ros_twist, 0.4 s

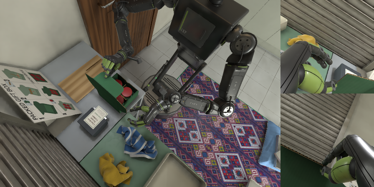R 558 -166 239, 90 28 -33, 33 3 94, 0, tips 16 39 124, 17 54 126, 6 45 63, -10 43 56, -22 41 51. L 592 60 187, 57 -71 -42, -78 -62 0, 34, tips 15 -22 125, 24 -71 126, 6 -71 126, -10 -41 66, -22 -39 60. Base. Camera 732 170 872, -34 -22 -91, -71 70 10

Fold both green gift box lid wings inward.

right_twist: {linear: {x: 0.002, y: 0.002, z: -0.030}, angular: {x: 0.01, y: -0.27, z: 0.01}}
right_gripper: {position: 0.000}
right_thumb: {thumb_x: 0.001, thumb_y: 0.004, thumb_z: 0.000}
right_index: {index_x: 0.000, index_y: 0.000, index_z: 0.000}
right_middle: {middle_x: 0.000, middle_y: 0.000, middle_z: 0.000}
right_ring: {ring_x: 0.000, ring_y: 0.000, ring_z: 0.000}
right_little: {little_x: 0.000, little_y: 0.000, little_z: 0.000}
left_twist: {linear: {x: 0.000, y: 0.000, z: 0.000}, angular: {x: 0.00, y: 0.00, z: 0.00}}
left_gripper: {position: 0.034}
left_thumb: {thumb_x: 0.000, thumb_y: 0.000, thumb_z: 0.000}
left_index: {index_x: 0.000, index_y: 0.000, index_z: 0.000}
left_middle: {middle_x: 0.000, middle_y: 0.000, middle_z: 0.000}
left_ring: {ring_x: 0.000, ring_y: 0.000, ring_z: 0.000}
left_little: {little_x: 0.000, little_y: 0.000, little_z: 0.000}
cmd_vel: {linear: {x: 0.000, y: 0.000}, angular: {z: 0.000}}
